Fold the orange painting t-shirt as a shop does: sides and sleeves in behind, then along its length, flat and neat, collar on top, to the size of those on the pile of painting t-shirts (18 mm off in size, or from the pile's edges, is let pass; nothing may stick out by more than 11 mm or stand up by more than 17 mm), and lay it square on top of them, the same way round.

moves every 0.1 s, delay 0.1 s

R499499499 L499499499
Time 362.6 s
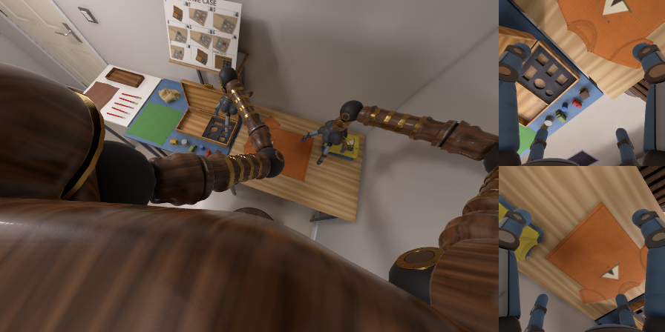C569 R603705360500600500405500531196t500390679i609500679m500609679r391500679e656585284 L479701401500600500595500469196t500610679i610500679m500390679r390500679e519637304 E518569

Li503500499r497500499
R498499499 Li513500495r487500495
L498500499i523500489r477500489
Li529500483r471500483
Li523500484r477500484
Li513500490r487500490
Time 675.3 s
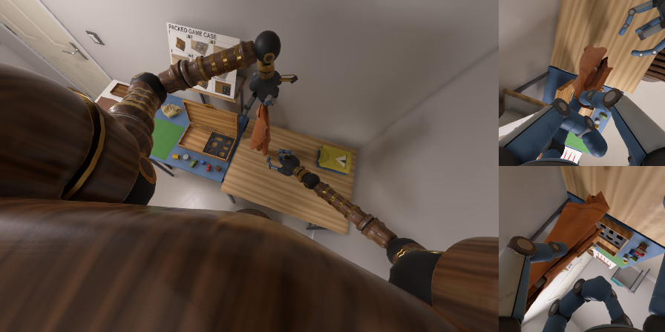C569 R541731357446545572420500440070t500456679i640500661m500545679r526500613e629651229 L520655391506598517570508429001t500507677i474500614m501487679r360500660e416608360 E518569

R492500503 L499499499499489498500
R493500503501500500500 L499499499499490498500e502500501
R494499503 L500499498500490498500
R494499502 L500499498500491499500
R494499502501500501500 L500499498500492499500
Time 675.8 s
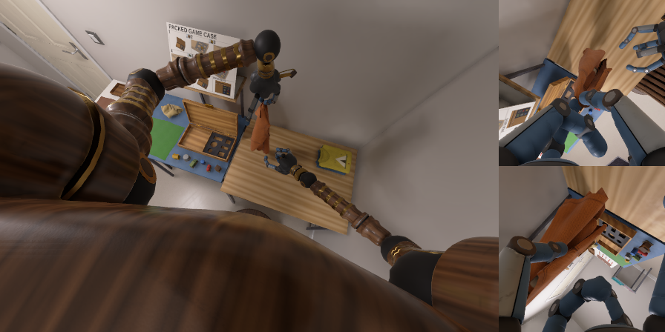C569 R538731359446543572420500440070t500456679i640500661m500545679r526500613e626653231 L520654391506598517584504446001t500507677i474500614m501487679r360500660e415606360 E518569

R495499502 L499499499500493499500
R496500501 L499499499500494499500
hold
R499499499 L500499498500499500500
hold
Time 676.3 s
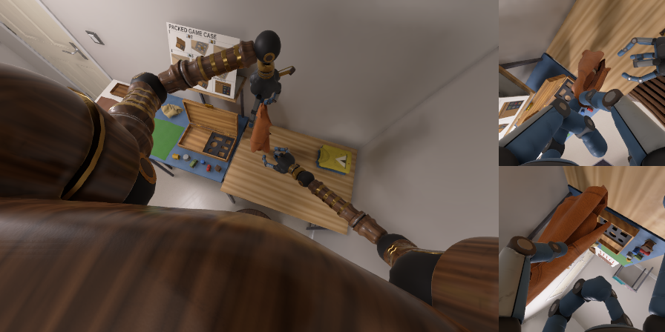C569 R535731361445542572420500440070t500456679i640500661m500545679r526500613e625654232 L520654391505598517590503456001t500507677i474500614m502487679r360500660e416609360 E518569

hold
hold
hold
hold
hold
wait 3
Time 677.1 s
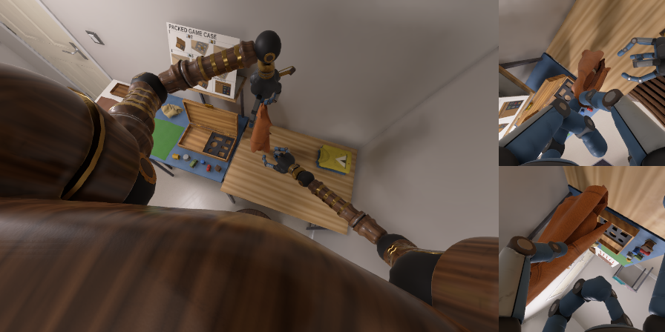C569 R535731361445542572420500440070t500456679i640500661m500545679r526500613e625654232 L520654391505598517590503456001t500507677i474500614m502487679r360500660e416609360 E518569

hold
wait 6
Rt500507502m500497500
hold
Rt500507502
Rt500511500
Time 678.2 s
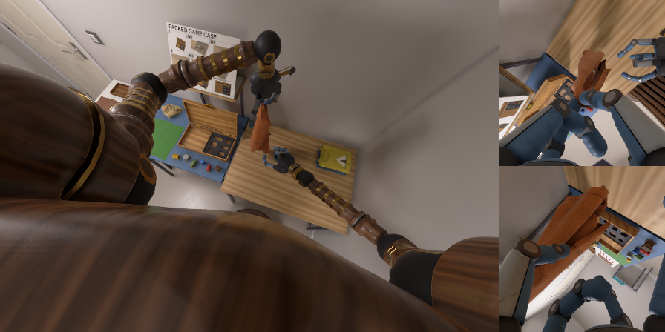C569 R535731361445542572420500440062t500462681i640500661m500543679r526500613e625654232 L520654391505598517590503456001t500507677i474500614m502487679r360500660e416609360 E518569

Rt500512498
Rt500510498
hold
hold
hold
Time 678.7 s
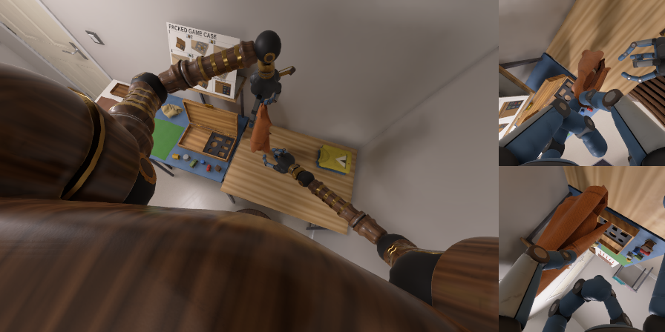C569 R535731361445542572420500440048t500475679i640500661m500542679r526500613e625654232 L520654391505598517590503456001t500507677i474500614m502487679r360500660e416609360 E518569

R498502501500499500500
R496506504501498500500t500501499
R494508507501497500500t500503498
R494509508501496501500t500503498
R493510509501495501500
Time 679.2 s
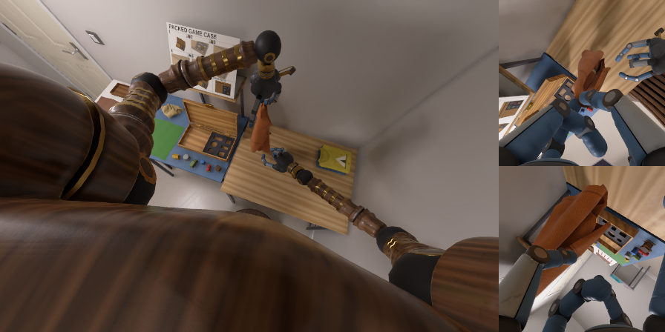C569 R533734364443541571422500437046t500477678i640500661m500542679r526500613e625653238 L520654391505598517590503456001t500507677i474500614m502487679r360500660e416609360 E518569

R492511510501495501500t500501499
R492511510501495500500e498489542
R491512510500495500500
R492512510501495501500
R492511510501495501500
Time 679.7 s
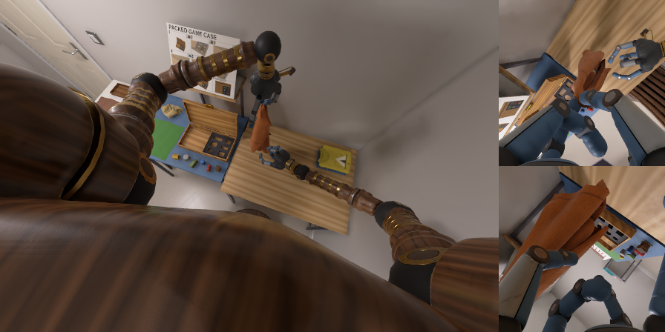C569 R529741369435539565429500429044t500479676i640500661m500542679r526500613e626648259 L520655391505598517590503456001t500507677i474500614m502487679r360500660e416609359 E518569

R493510509501496500500
R493509508501496500500
R494508506500497500500
R496506505500498500500
R498503502
